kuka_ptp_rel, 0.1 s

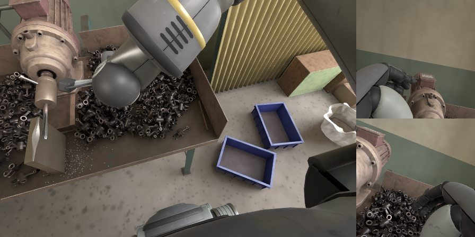R joints 120 12 -121 120 -153 81 -34, 586 68 177, 36 32 -88, 93 -24 29, 55, tips 13 5 105, 18 72 106, 3 72 105, -11 72 102, -23 74 92. L joints 16 29 50 141 74 -78 44, 480 329 340, 52 -69 -51, -86 -42 -30, 81, tips 13 10 103, 18 -89 104, 3 -89 105, -11 -90 102, -24 -88 86. Torso joints 193. Camera 227 -19 513, 48 -14 -87, -28 -96 0

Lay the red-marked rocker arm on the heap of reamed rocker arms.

R: PTP_REL {A1 0.09, A2 0.05, A3 0.05, A4 0.24, A5 0.06, A6 0.17, A7 0.04}
R: GRIP(60.4)
R: SET_little({little_x -0.3, little_y 1.5, little_z -0.6})
L: PTP_REL {A1 -0.05, A2 -0.04, A3 0.13, A4 0.07, A5 0.09, A6 -0.04, A7 -0.01}
